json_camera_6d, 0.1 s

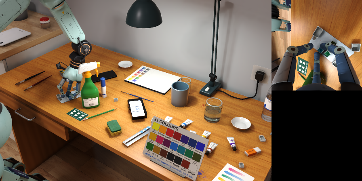R -329 23 1485, -33 89 31, 76 5 65, 23, tips 0 -20 147, 17 10 146, -17 10 147. Base. Camera 1615, -1 -83 -56
{"arm": {"position": [-0.329, 0.023, 1.485], "rotation": [-0.560, -0.452, 0.695, 0.760, 0.054, 0.648], "gripper": 0.023, "thumb": [0.000, -0.020, 0.147], "index": [0.017, 0.010, 0.146], "middle": [-0.017, 0.010, 0.147]}, "base": [0.000, 0.000, 0.000]}

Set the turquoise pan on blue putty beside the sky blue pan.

{"arm": {"position": [-0.328, 0.023, 1.485], "rotation": [-0.560, -0.452, 0.695, 0.760, 0.054, 0.648], "gripper": 0.018, "thumb": [0.000, -0.015, 0.147], "index": [0.013, 0.008, 0.146], "middle": [-0.013, 0.007, 0.147]}, "base": [0.000, 0.000, 0.000]}
